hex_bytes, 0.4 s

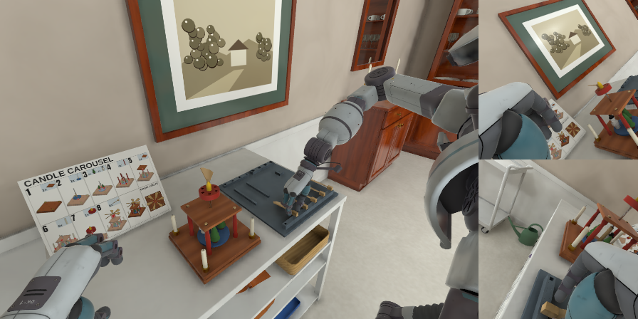R 204 608 710, -5 100 -5, -82 -7 -57, 14, tips 21 34 153, 23 83 155, 8 54 92. L -234 368 244, -7 86 51, 9 51 -85, 62, tips 22 -17 153, 30 -99 154, 6 -99 154. Camera 664, -1 47 88, 100 2 0

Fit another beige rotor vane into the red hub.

8017F680E800800800EE47FD83D7FF8017C88018008008008018008008008008007B1800800800800800800800800800
